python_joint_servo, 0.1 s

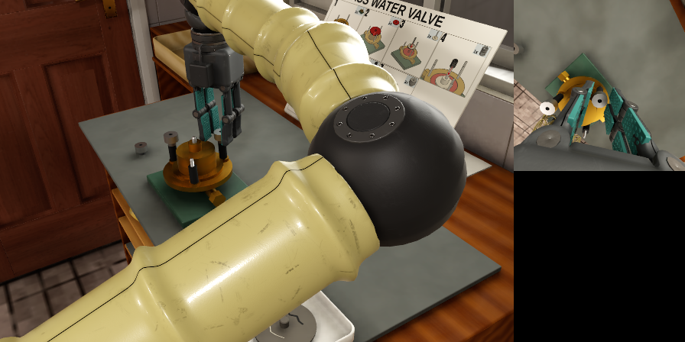R joints 115 29 83 95 -68 -93 -129, 735 -21 1003, 0 1 -100, 24 -97 -1, 30. Torso joints 455. Camera 197 -589 1405, 63 57 -53, 65 -76 -5
arm.servo_j([2.000, 0.504, 1.441, 1.651, -1.187, -1.619, -2.252])
arm.gripper.move(0.030)
torso.move(0.455)

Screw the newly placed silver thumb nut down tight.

arm.servo_j([1.971, 0.506, 1.481, 1.649, -1.210, -1.648, -2.619])
arm.gripper.move(0.011)
